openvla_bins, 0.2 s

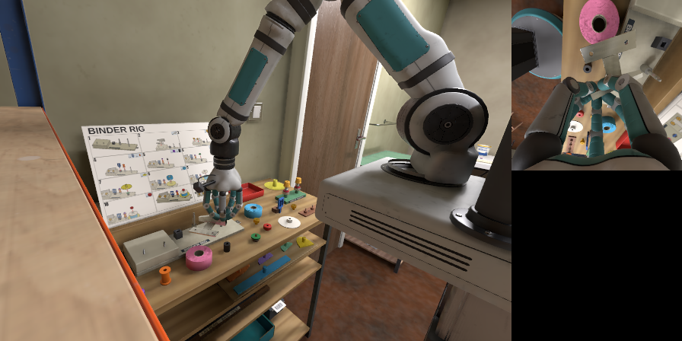R -96 131 694, -6 95 31, -5 -31 95, 12, tips 0 -13 146, 17 -7 145, 9 15 145, -7 10 146, -13 -5 145. Base. Camera 458, 7 -95 -31

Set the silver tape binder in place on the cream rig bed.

92 126 116 131 70 109 0 128 128 128 128 128 128 128 128 128 128 128 128 128 128 128 128 128 128
